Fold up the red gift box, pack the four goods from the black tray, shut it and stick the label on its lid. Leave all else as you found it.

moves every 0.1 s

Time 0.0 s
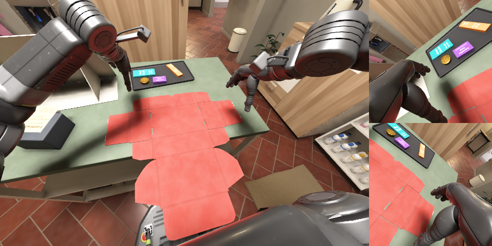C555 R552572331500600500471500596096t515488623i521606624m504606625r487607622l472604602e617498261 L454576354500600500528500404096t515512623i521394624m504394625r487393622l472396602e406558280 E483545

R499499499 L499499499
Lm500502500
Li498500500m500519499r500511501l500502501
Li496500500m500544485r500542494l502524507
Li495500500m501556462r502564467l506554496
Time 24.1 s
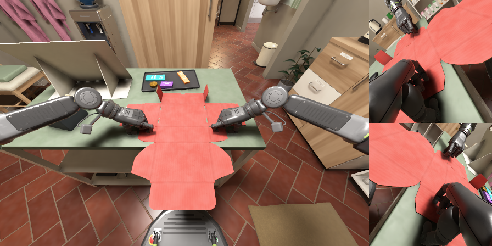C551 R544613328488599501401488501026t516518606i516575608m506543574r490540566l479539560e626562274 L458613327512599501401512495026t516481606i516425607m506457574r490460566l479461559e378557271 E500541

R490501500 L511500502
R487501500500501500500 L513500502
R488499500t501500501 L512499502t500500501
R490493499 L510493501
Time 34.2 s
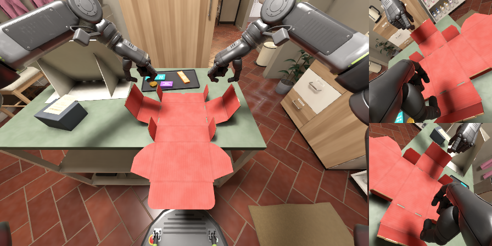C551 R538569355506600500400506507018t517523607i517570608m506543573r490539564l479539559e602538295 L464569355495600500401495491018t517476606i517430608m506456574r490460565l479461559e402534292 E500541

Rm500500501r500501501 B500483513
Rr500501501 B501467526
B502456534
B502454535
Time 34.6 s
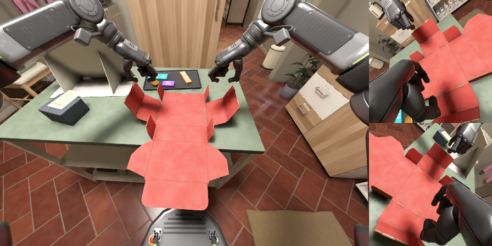C551 R539569355506600500400506507018t517523607i517570608m506543574r490540565l478540559e604539295 L464569355495600500401495491018t517476606i517430608m506456574r490460566l479461559e403534292 E500541

B501460530
B501475520
Lr500500501
hold
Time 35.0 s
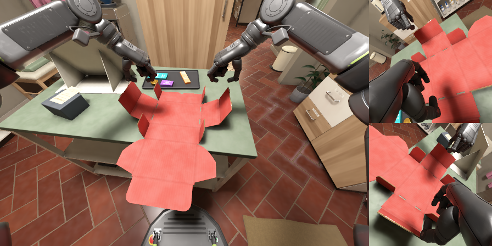C551 R538569355505600499400505507018t517523607i517570608m506543574r490540566l478540559e599538295 L463569355494600500401494491018t517476606i517430608m506456574r490460566l479461559e399534292 E500541

hold
L502498498
hold
hold
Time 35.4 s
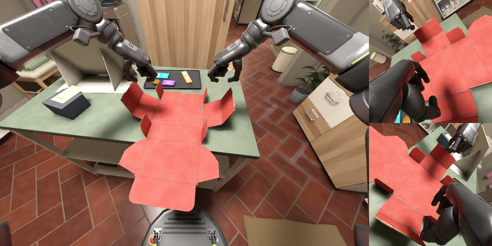C551 R539569355506600500400506507018t517523607i517570608m506543574r490540566l478540559e602538295 L464569355495600500401495491018t517476606i517430608m506456574r490460566l479461559e402534292 E500541

hold
hold
Rt500498500i500502500 L499496497500492500500t500502500i500498500
L500494494500484499500
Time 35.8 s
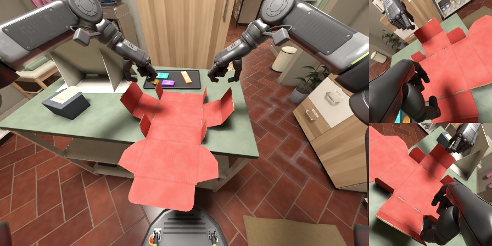C551 R539569355506600500400506507019t517523607i517570608m506543574r490540566l478540559e602538295 L464569354495600499401495488019t517477606i517430608m506456574r490460566l479461559e401534291 E500541

L500495492501480499500
L499499490501480499500
L499502490501480499500
Rt499500500 L499504490500480499500e486494486
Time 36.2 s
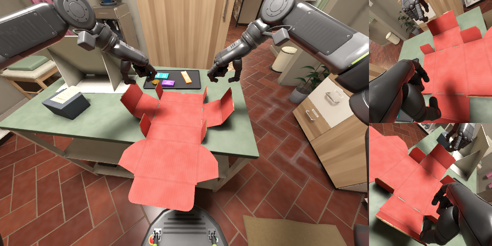C551 R539569355506600500400506507021t517522607i517572608m506543574r490540566l478540559e602538295 L463569351496600499408496461021t517478606i517428608m506456574r490460566l479461559e394532285 E500541

L499504491500480499500e489492486
L499504491501480499500
L499505491501479499500
L500505492501479499500
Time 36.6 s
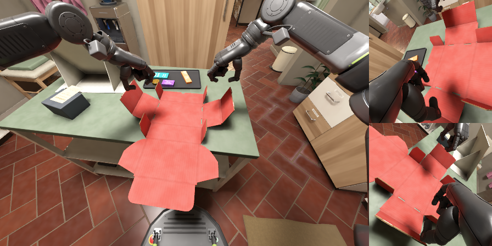C551 R539569355506600500400506507021t516522607i517572608m506543574r490540566l478540559e602538295 L463571348498600499423498436021t517478606i517428608m506456574r490460566l479461559e390529279 E500541

L500505492500480499500
L500506491500480499500
L500505492501480499500
L499506492501480499500e500491495
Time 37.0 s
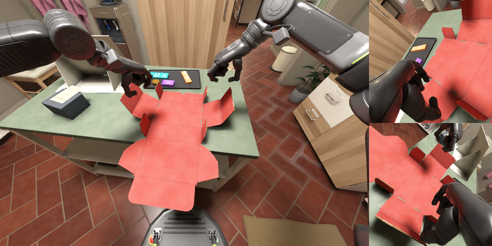C551 R539569355506600500400506507021t516522607i517572608m506543574r490540566l478540559e602538295 L463573345499600499441499419021t517478606i517428608m506456574r490460566l479461559e388527276 E500541

L499506492500479499500
L500506492500479499500
L500506492500480500500
L500506492500480500500
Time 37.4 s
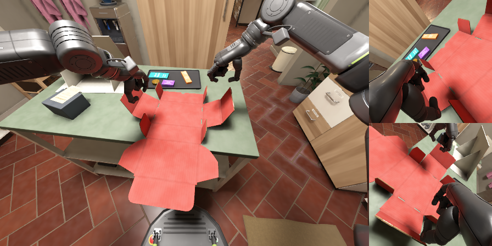C551 R539569355506600500400506507021t516522607i517572608m506543574r490540566l478540559e602538295 L463576342501600499469500405021t517478606i517428608m506456574r490460566l479461559e388524275 E500541

L500506492501480499500
L500506492501480499500
L500507493500480499500e510491506
L500507493500479499500e512491508
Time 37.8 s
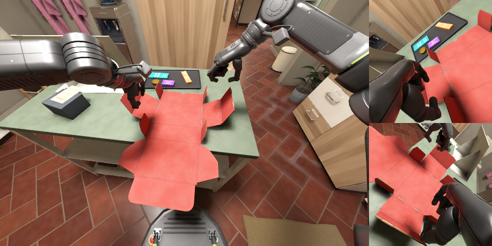C551 R539569355506600500400506507021t516522607i517572608m506543574r490540566l478540559e602538295 L463579340502600501497501400021t517478606i517428608m506456574r490460566l479461559e391522277 E500541

L500506493500479500500
L499506492500480500500
L499507493501480499500
L499507493501480499500
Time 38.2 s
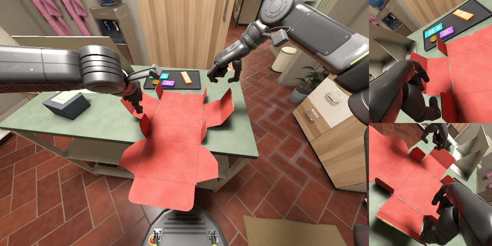C551 R539570355506600500400506507021t516522607i517572608m506543574r490540566l478540559e602539295 L462582338503600502522501402021t517478606i517428608m506456574r490460566l479461559e395520280 E500541

L500507493500480499500
R499499496 L500507493500480500500e518495512
R492501482499501501500 L500507494500480500500e519495512
R484506467498501502500 L500507494500480499500e518496511
